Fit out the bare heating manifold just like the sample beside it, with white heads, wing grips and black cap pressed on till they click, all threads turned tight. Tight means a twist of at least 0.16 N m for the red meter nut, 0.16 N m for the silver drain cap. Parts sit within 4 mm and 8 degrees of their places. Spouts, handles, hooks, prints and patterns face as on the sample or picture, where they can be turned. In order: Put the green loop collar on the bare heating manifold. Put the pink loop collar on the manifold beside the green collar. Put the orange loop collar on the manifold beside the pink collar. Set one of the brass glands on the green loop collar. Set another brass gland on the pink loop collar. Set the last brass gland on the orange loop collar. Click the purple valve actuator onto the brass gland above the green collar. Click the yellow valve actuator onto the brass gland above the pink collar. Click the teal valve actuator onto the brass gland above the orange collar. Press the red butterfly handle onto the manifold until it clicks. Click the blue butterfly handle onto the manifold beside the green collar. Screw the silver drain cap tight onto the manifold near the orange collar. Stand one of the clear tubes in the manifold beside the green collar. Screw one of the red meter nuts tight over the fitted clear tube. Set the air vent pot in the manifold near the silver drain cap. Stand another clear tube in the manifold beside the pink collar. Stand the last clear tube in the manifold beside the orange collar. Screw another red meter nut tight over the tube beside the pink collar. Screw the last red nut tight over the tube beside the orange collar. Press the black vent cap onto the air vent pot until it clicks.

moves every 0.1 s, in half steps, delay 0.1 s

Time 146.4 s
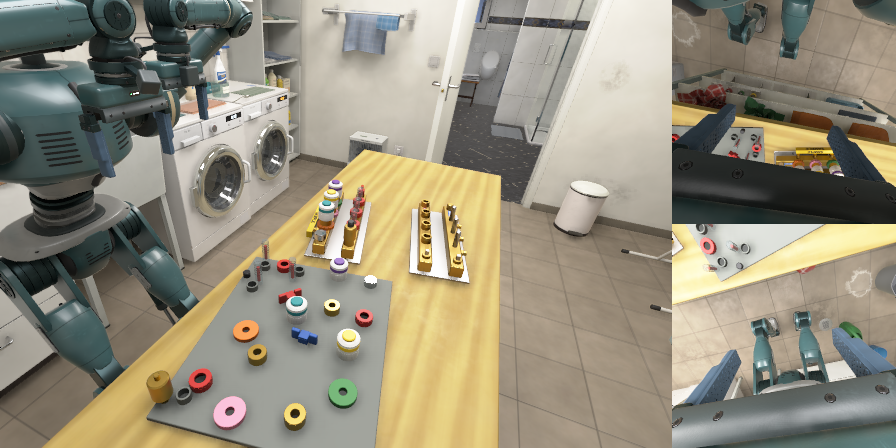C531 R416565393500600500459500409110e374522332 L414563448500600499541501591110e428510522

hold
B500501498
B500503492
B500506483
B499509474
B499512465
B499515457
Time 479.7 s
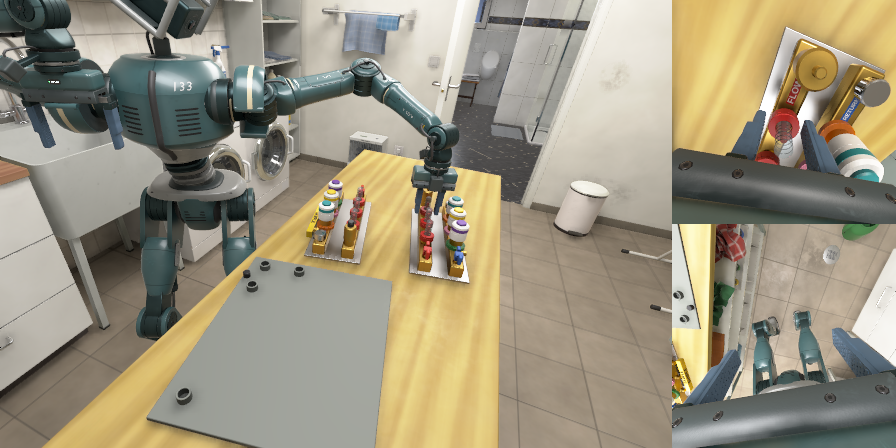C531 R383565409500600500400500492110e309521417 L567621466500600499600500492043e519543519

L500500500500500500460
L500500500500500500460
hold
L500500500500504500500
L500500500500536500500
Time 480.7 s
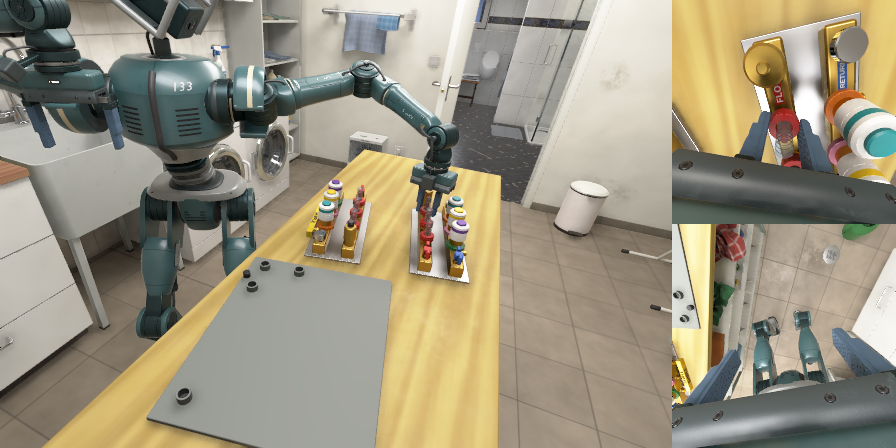C531 R383565409500600500400500492110e309521417 L567621466500600499573499432033e519544520

L502500500500610500500
L502500500500612500500e501512504
L502500500500612500500
L502500500500612500500
L502500498500612500500
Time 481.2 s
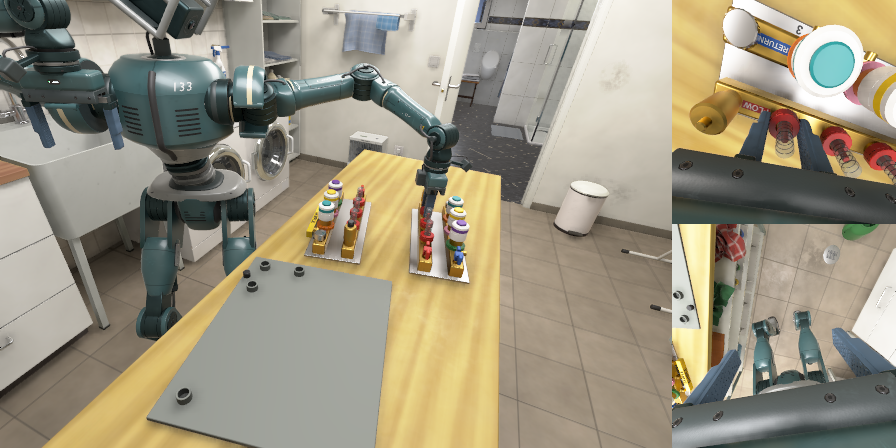C531 R382565409500600500400500492110e309521417 L567621466500600499483499402033e519547521

L502498498500612500500e500508502
L502498498500610500500
L502498498500610500500
L502498498500612500500e500508502
L502498498500612500500
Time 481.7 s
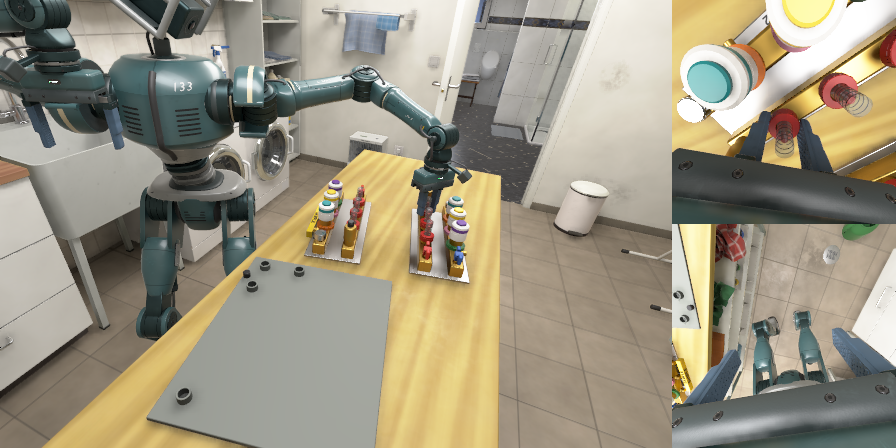C531 R383565409500600500400500492110e309521417 L567621466500600499408499461033e519548521

L502498498500612500500
L500498498500610500500e500508502
L500498498500610500500
L500498498500612500500
L500498498500612500500
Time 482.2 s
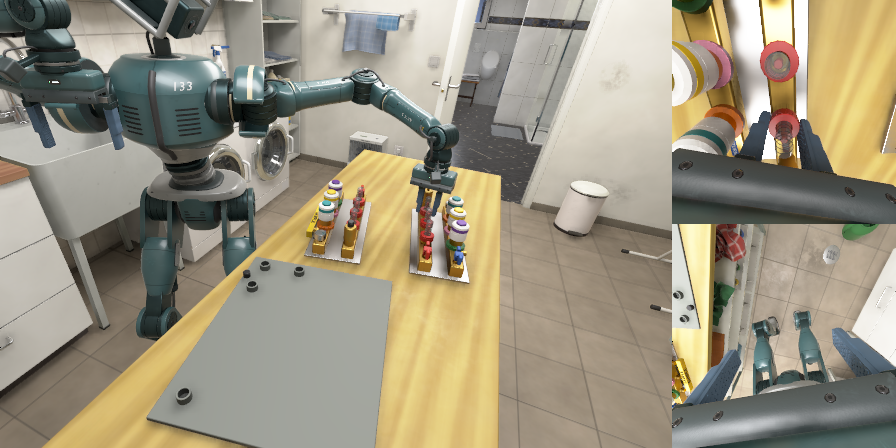C531 R383565409500600500400500492110e309521416 L567621466500600499418501557033e519550522

L500498498500610500500e500510502
L500498498500600500500
L500498498500586500500
L500498498500568500500
L500498498500550500500
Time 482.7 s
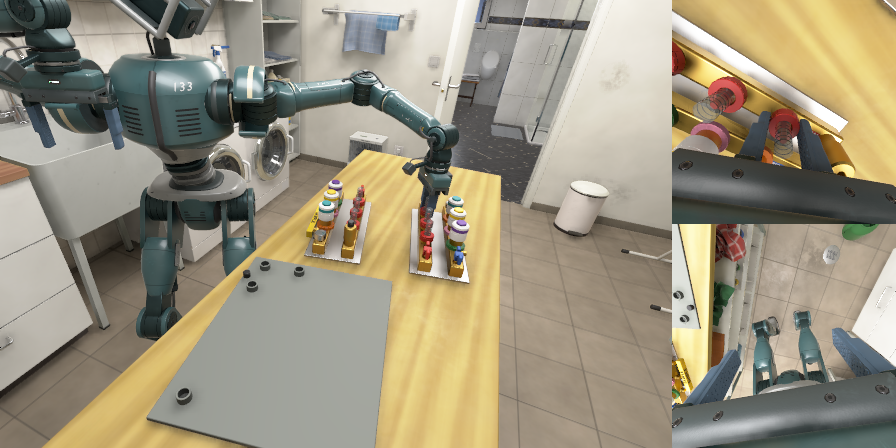C531 R383565409500600500400500492110e309521417 L567621466500600499495501600033e519551522

L500498498500530500500
L500498498500514500500
hold
hold
L500498498500500500512
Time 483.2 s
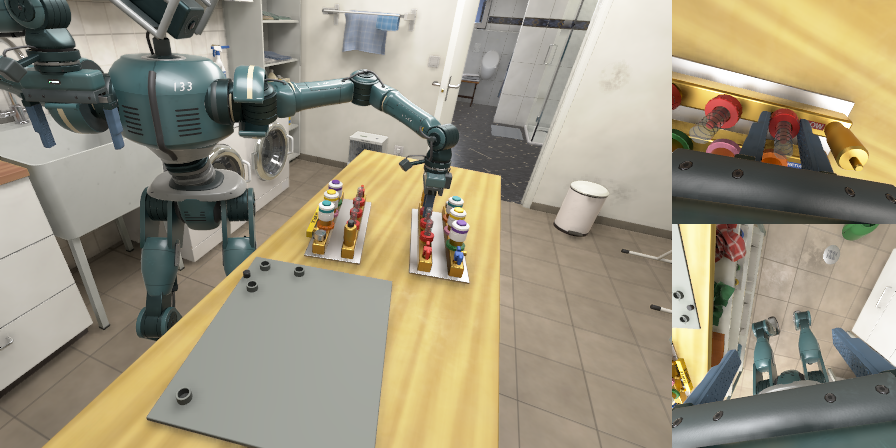C531 R383565409500600500400500492110e309521417 L567621466500600499519501598033e519551522

hold
hold
hold
hold
hold
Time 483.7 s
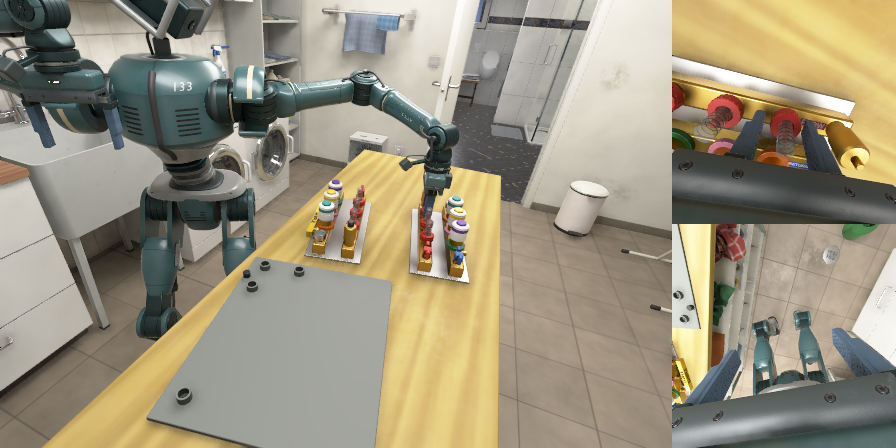C531 R383565409500600500400500492110e309521417 L567621466500600498519501598045e519551522

L500488502
L500472500
L500450500
L500436498e497498506
L496436497
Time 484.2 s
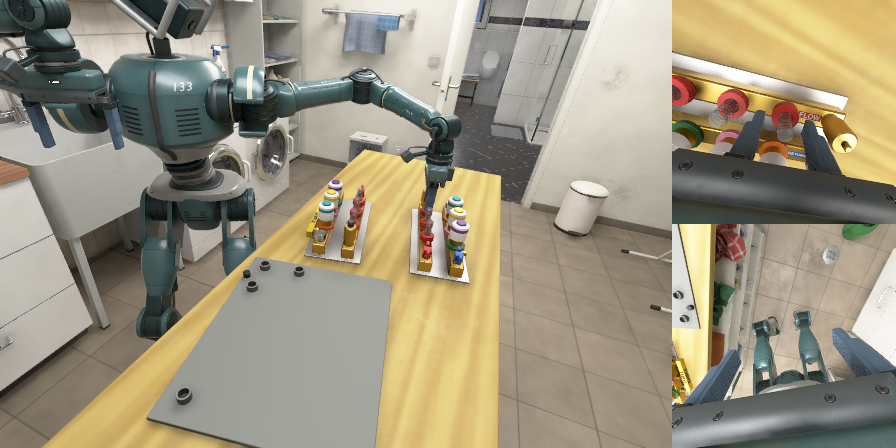C531 R383565409500600500400500492110e309521417 L567614466501600499519501598045e519550522

L487446490
L466460474500502502500
L446468457500502502482
L428474443
L419478436500502500500
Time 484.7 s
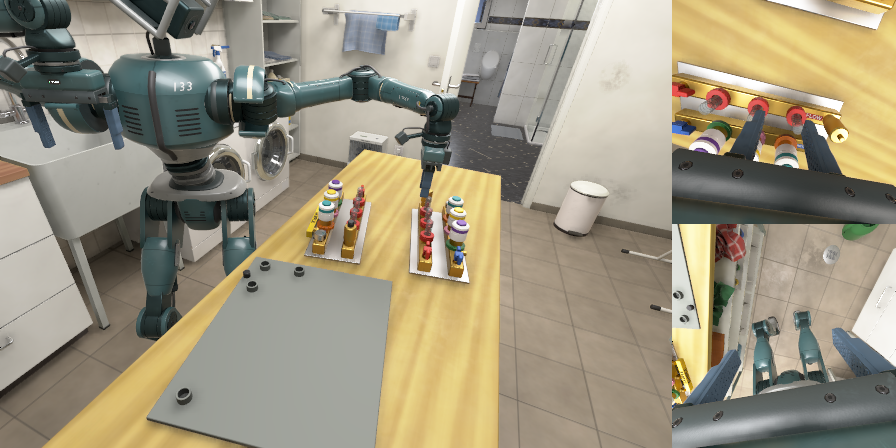C531 R383565409500600500400500492110e309521417 L558601459500600499520501598041e518549523

L412484433e511510478
L411488435
L411490435
L409492438500502502500
L407496440
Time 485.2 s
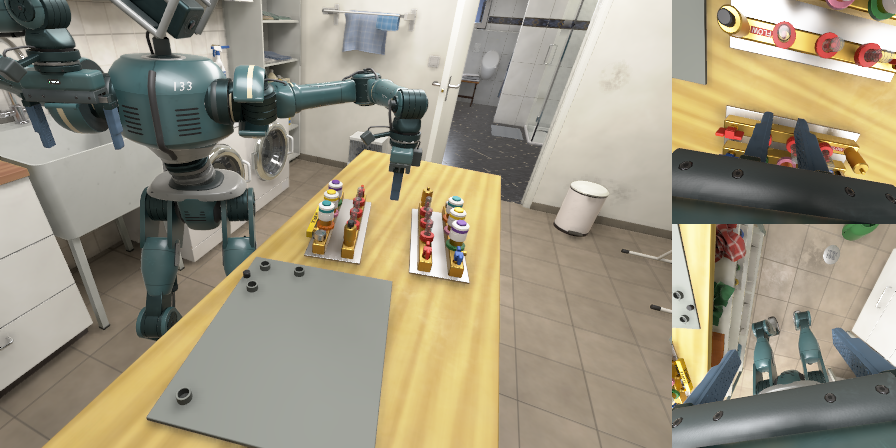C531 R383565409500600500400500492110e309521416 L535598443500600499521501598027e521550517

L407498442
L405500442500502500500
L404502444
L402506447
L402508449
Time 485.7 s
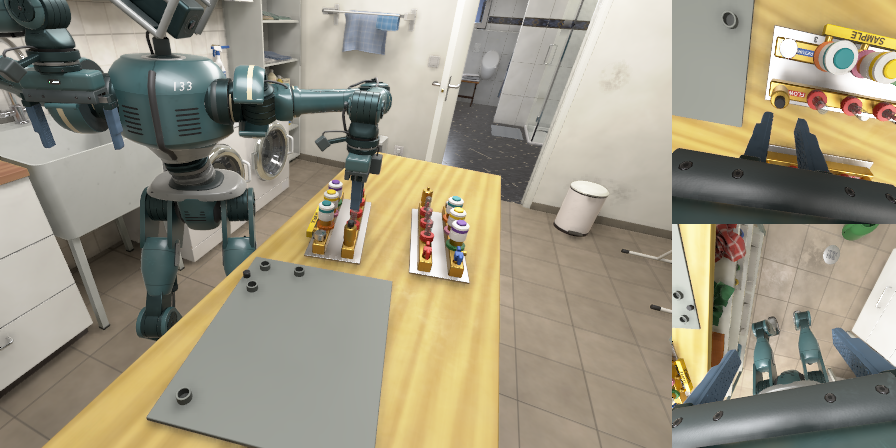C531 R383565409500600500400500492110e309521416 L510598428501600499522500597027e525554502

L403510451500502502500
L401512453
L399516455500502500500
L401520457e485524405
L402526459
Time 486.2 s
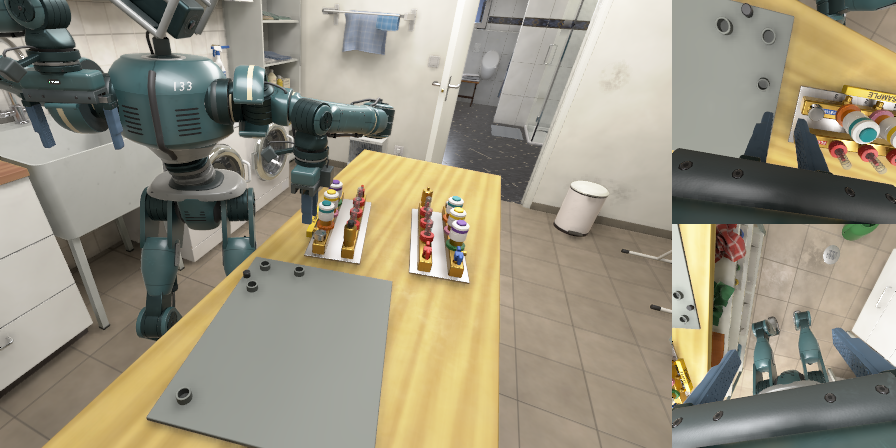C531 R383565409500600500400500492110e309521417 L485601415500600500524500597027e526562478

L404530459498502500500
L406538462
L417544467
L430550473500502502500
L445554479
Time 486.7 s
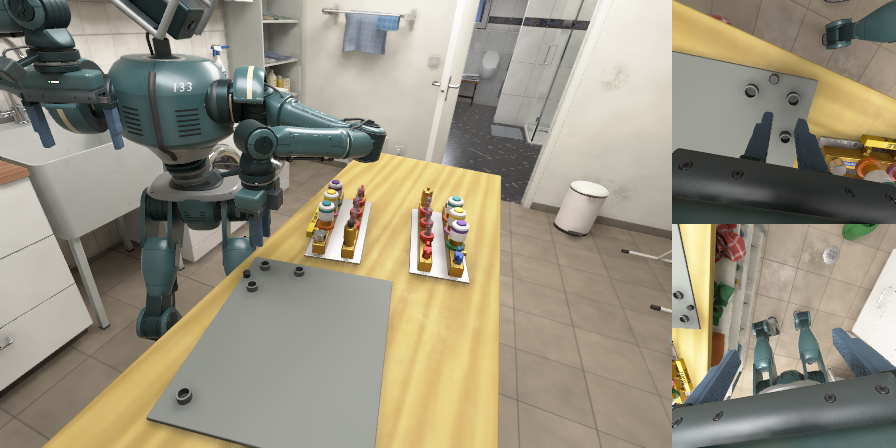C531 R382565409500600500400500492110e309521417 L461610405500600499524501597027e518569455

L464556487500502500500
L479554493
L492544497
L498530498
L500514500
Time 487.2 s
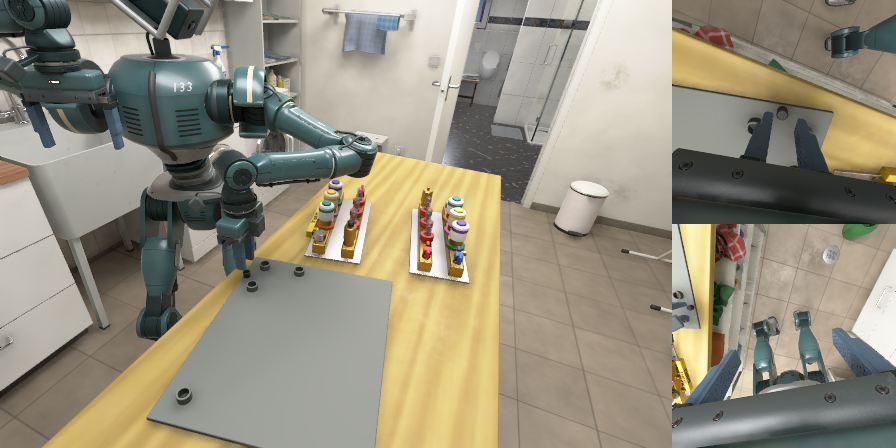C531 R383565409500600500400500492110e309521417 L454623403500600500526500597027e512576448

hold
hold
hold
L502506500
L502512498
L502520498
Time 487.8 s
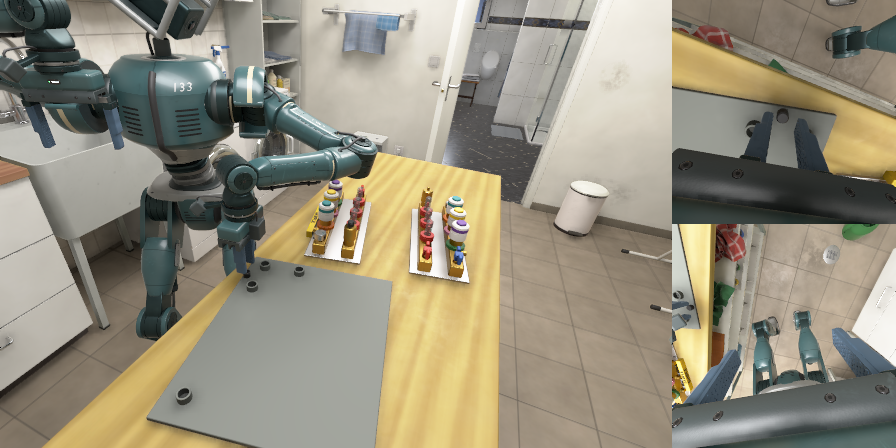C531 R382565409500600500400500492110e309521417 L454625402500600499526501597027e512577449

L500526500
L500522500
L500514500
hold
hold
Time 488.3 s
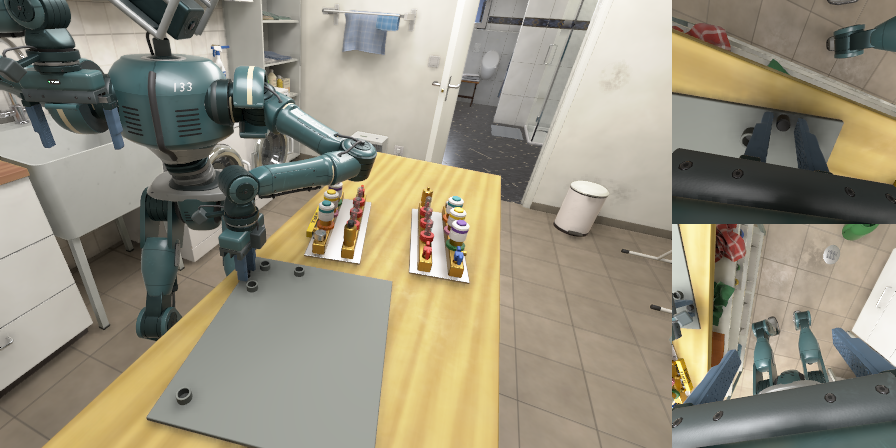C531 R383565409500600500400500492110e309521417 L454630402500600500526500597027e512579449

hold
L500500500500500500473
hold
hold
hold
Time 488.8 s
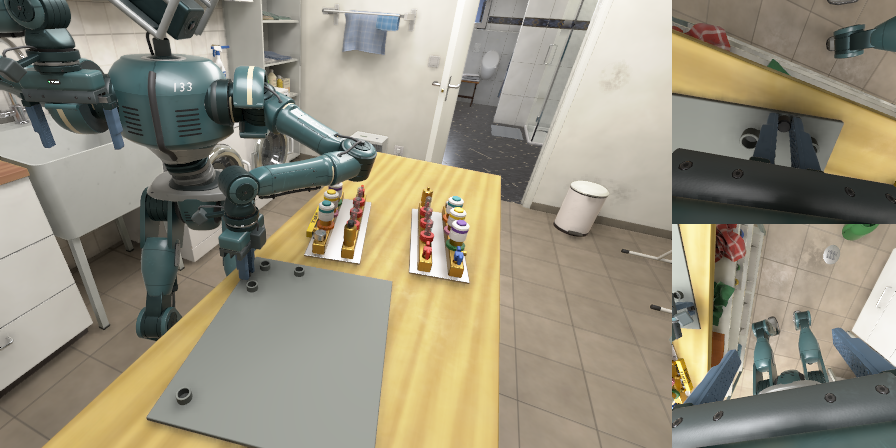C531 R382565409500600500400500492110e309521417 L454630402500600500526500597015e512579449

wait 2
L500488500
L500472500
L500450500
L502436500
L513436504
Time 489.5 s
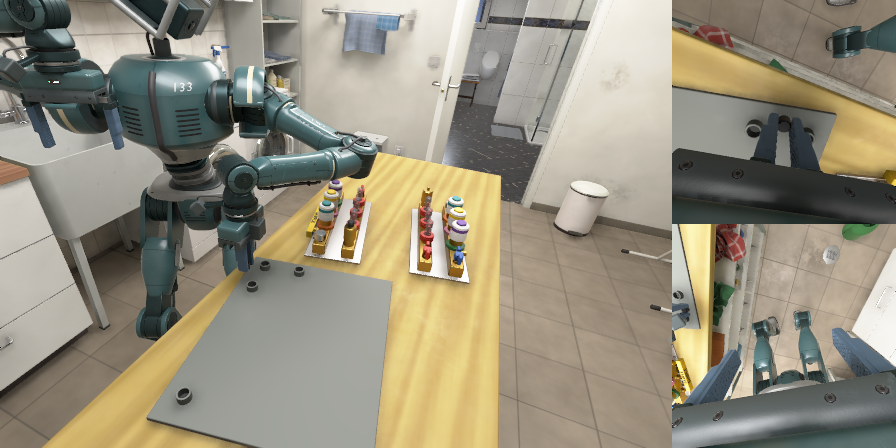C531 R383565409500600500400500492110e309521417 L454623402500600499526501597015e512577449

L526442511
L547450518
L566454525500498500500
L583460535
L592464540500498500500
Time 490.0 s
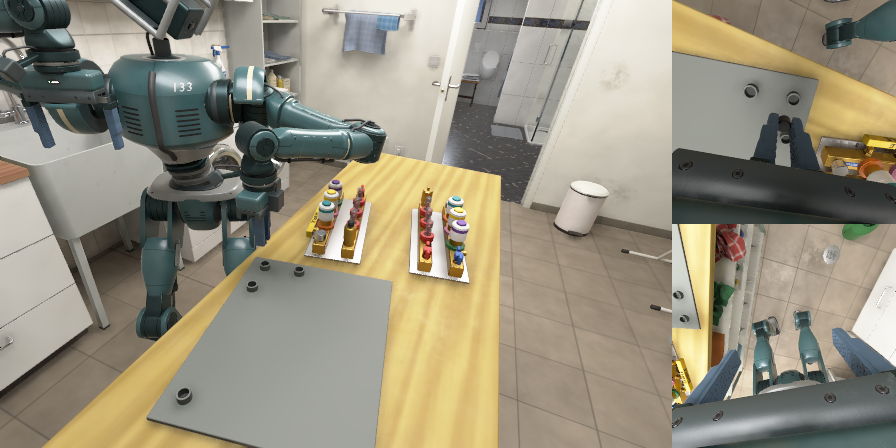C531 R382565409500600500400500492110e309521417 L465609407500600499525501597015e518570456

L599470543
L599476545
L599480547
L599480547500498500500
L597484549
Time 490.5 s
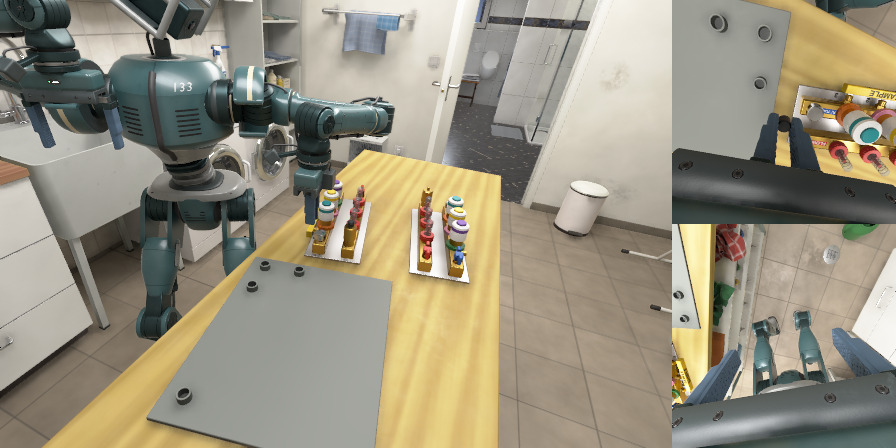C531 R383565409500600500400500492110e309521417 L491602419500600499524501597015e526562481

L598486551500498500500
L596488554
L597488558
L593490560502498498500e484480573
L591492562
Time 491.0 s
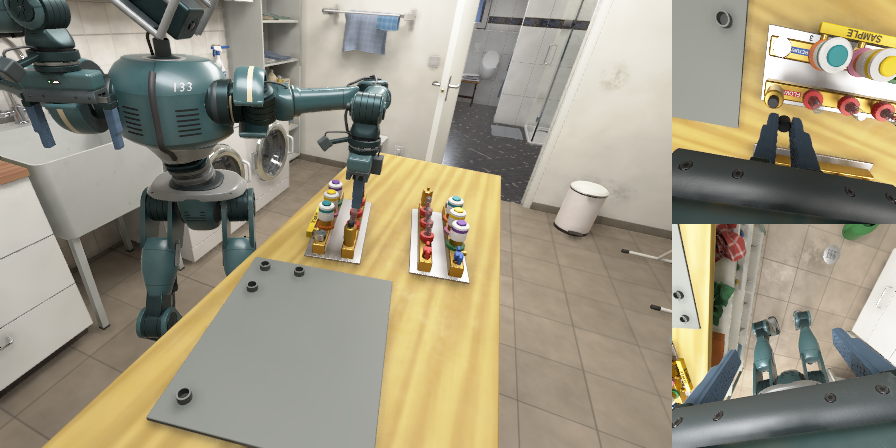C531 R383565409500600500400500492110e309521417 L516598433499600499523501597015e525553505

L591494564500498500500
L590496567500498500500
L586496569
L584498571e480492543
L583500576e479496541
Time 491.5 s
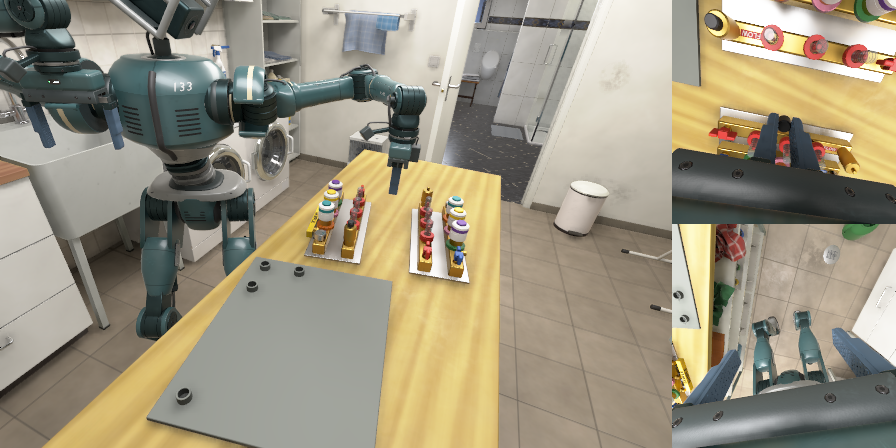C531 R382565409500600500400500492110e309521417 L539597450500600499522501598015e519548521

L579502578500498498500e482496533
L577504580e484496528
L577508578e487498522
L573512577502498500500e490500515
L566516572
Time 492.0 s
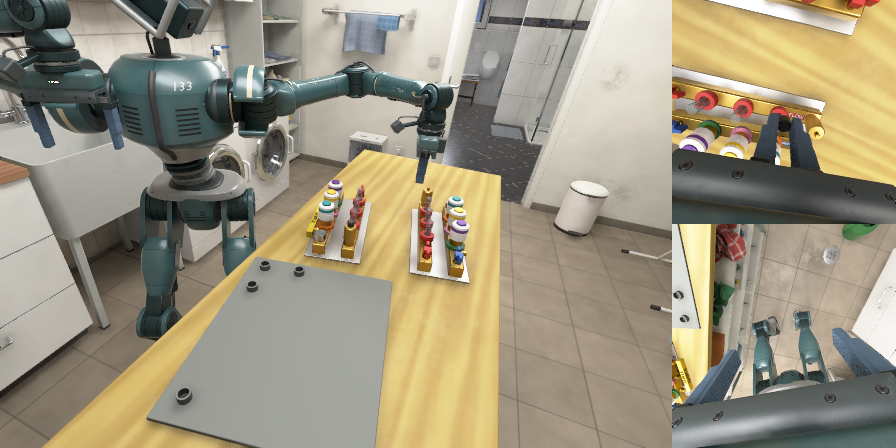C531 R382565409500600500400500492110e309521417 L560598471500600498521502598015e514547530

L552520560
L538526543500498498500
L519526522
L507522507
L500512500
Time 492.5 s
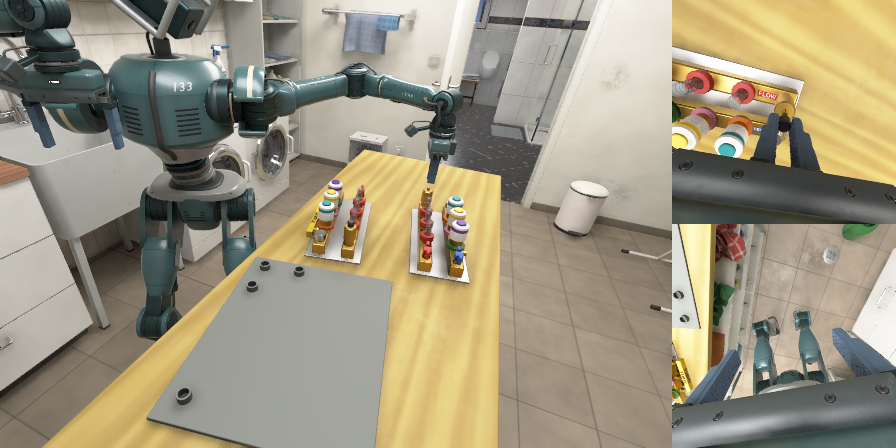C531 R383565409500600500400500492110e309521417 L570604482500600499519501598015e513548531

hold
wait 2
L500502500
L500506500
L500510500
L498512500
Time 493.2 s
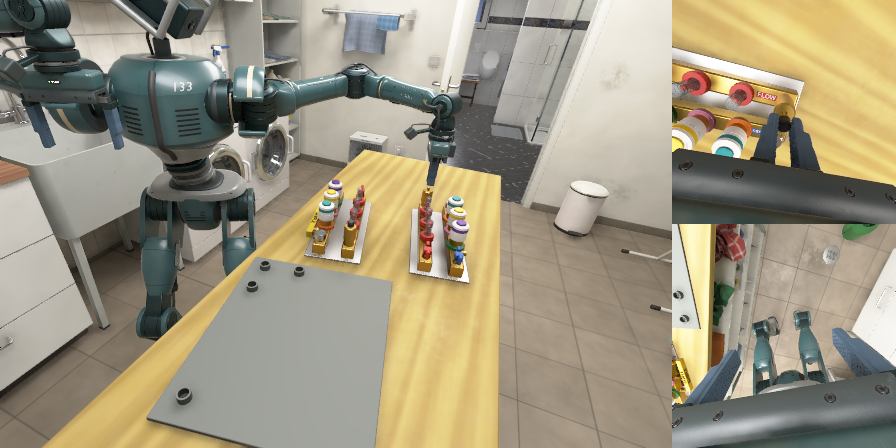C531 R382565409500600500400500492110e309521417 L570606482500600499519501598015e513548531

L498510500
L500510500
L500510500
L500512500
L500510500
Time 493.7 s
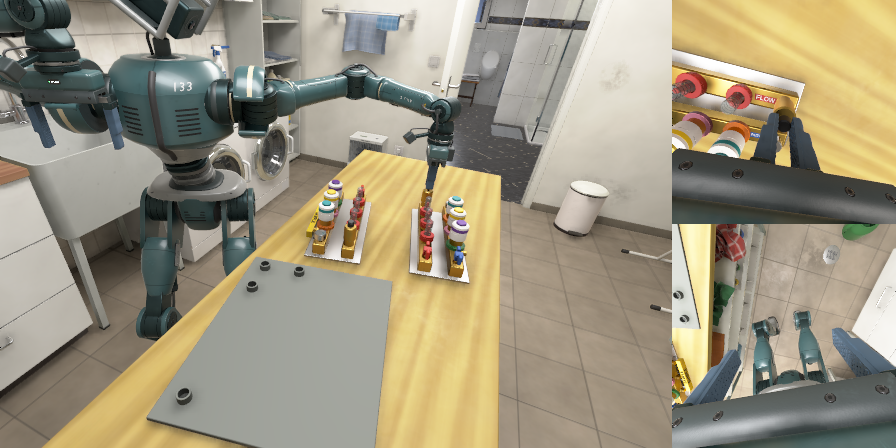C531 R383565409500600500400500492110e309521417 L570609482500600499519501598015e513549531

L500510500
L500512500
L500516500
L500520500
L500524500
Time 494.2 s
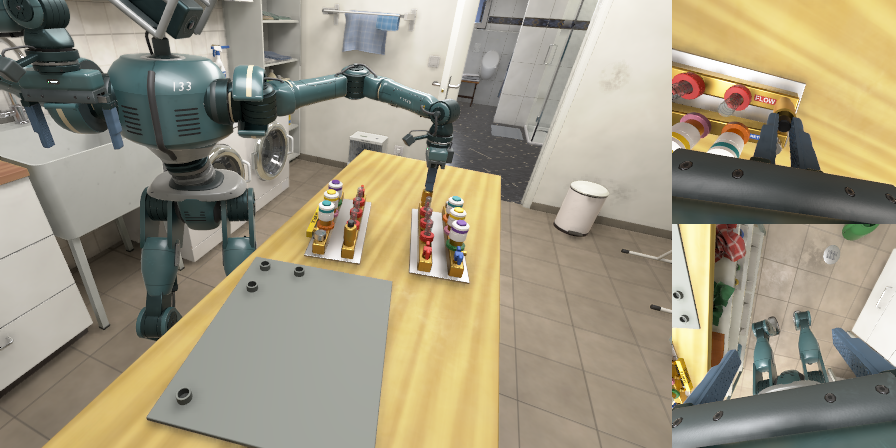C531 R382565409500600500400500492110e309521417 L570610482501600498519502598015e513549531

L500528500
L500534500
L500536500
R506500499 L504504499500500502500
L502500500
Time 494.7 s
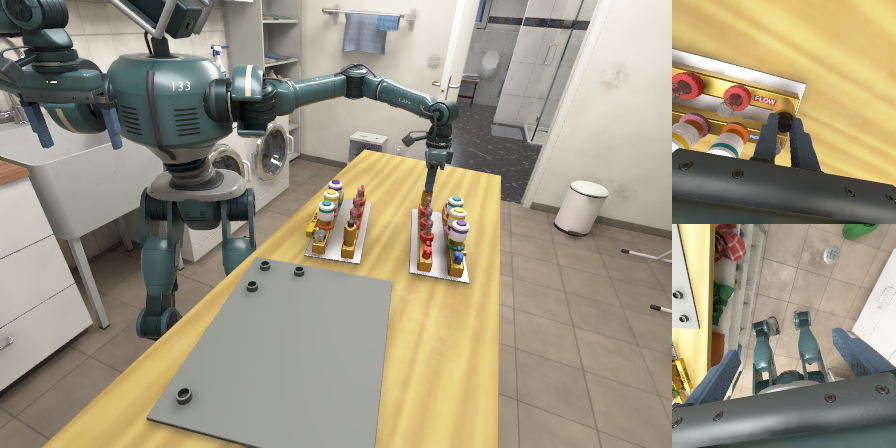C531 R382565409500600500400500492110e309521417 L570611482502600498519502598015e513549531

hold
hold
L500500500
hold
L500500500502502500500
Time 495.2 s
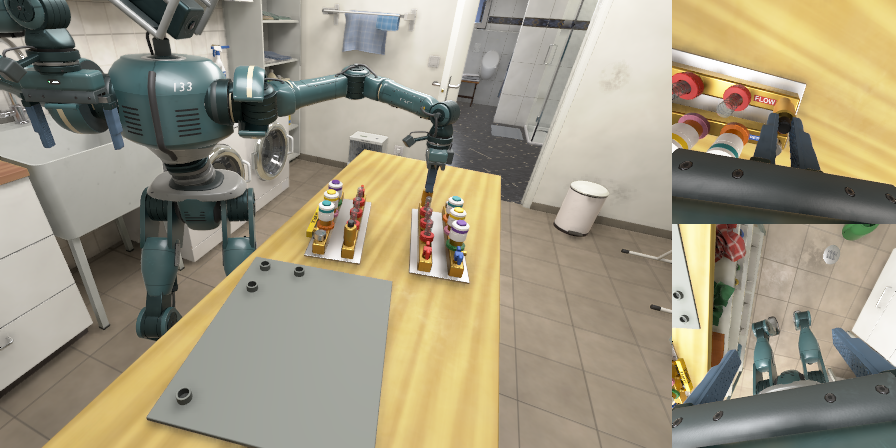C531 R382565409500600500400500492110e309521417 L570611482501600498519502598015e513549531

L498500500502502502500
hold
hold
L500500500500500500512
hold
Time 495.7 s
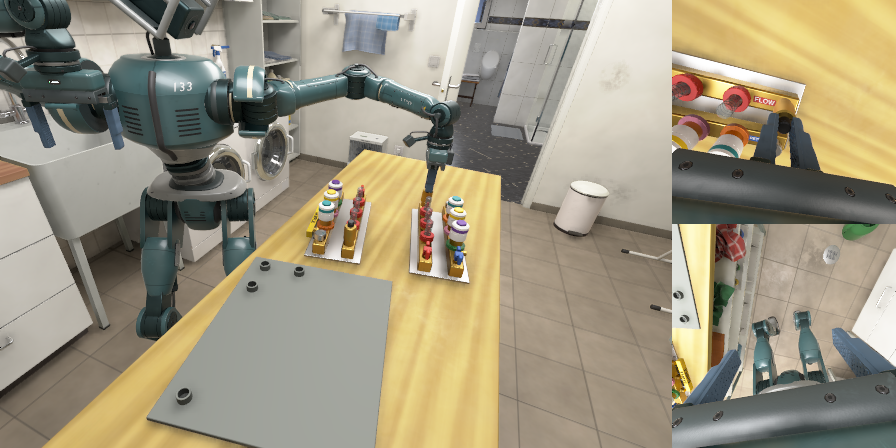C531 R383565409500600500400500492110e309521417 L570611482500600499519501598015e514549531

hold
hold
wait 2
L500490500
L500478500500500500540
L500458500500500500540
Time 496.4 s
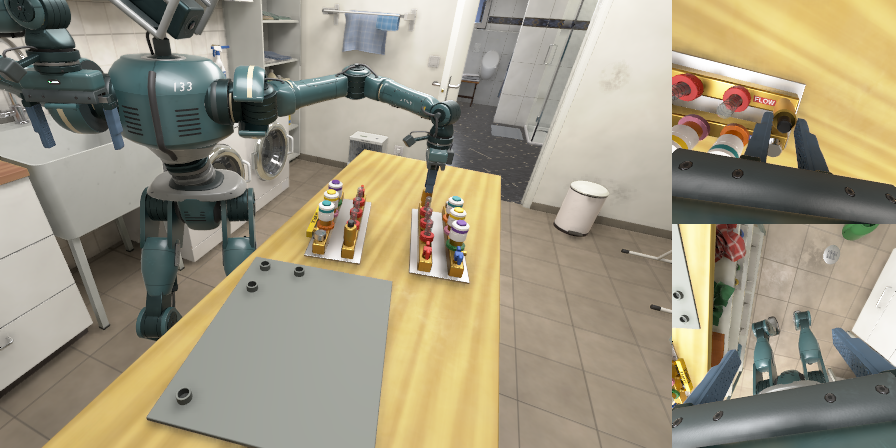C531 R383565409500600500400500492110e309521417 L570610482500600499520501598027e514548531

L500440500500500500540
L500426498500500500540
L500422498500500500533
L500430500e501494496
L500444500e501496496
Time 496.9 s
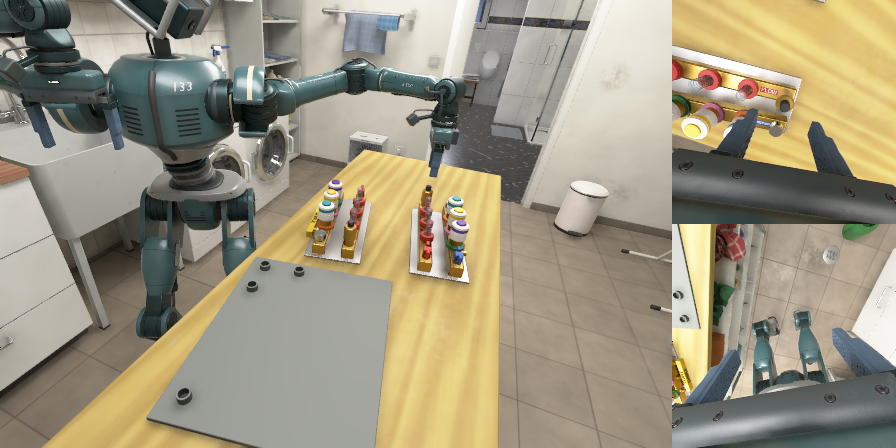C531 R382565409500600500400500492110e309521417 L570594482500600499520501598065e513545531

L500464500
L500478500
L500490498
hold
hold
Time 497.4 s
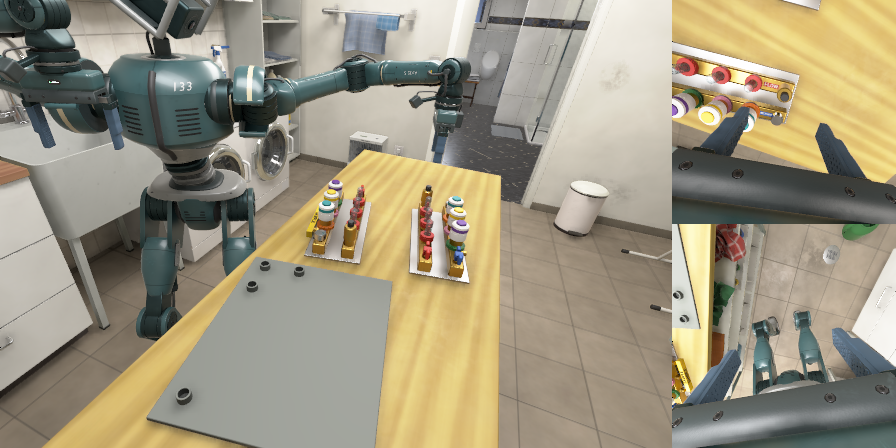C531 R382565409500600500400500492110e309521417 L570585482501600499520501598080e513543530

hold
hold
hold
hold
hold
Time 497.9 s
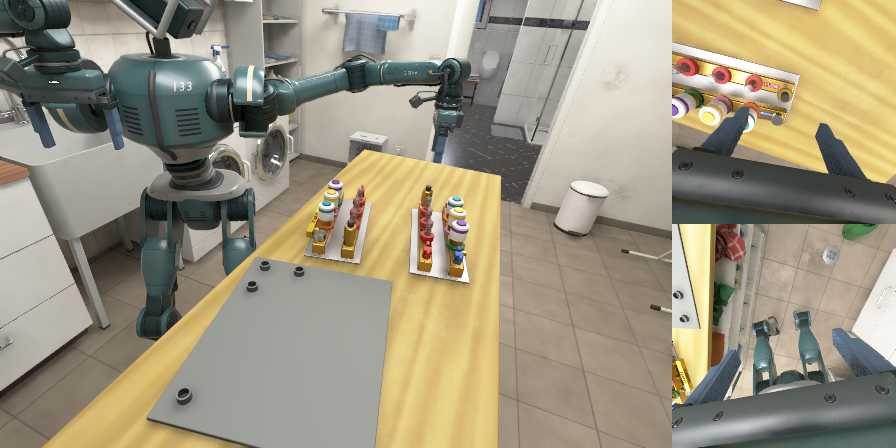C531 R382565409500600500400500492110e309521417 L570585482500600499520501598080e514543530

hold
hold
hold
hold
hold
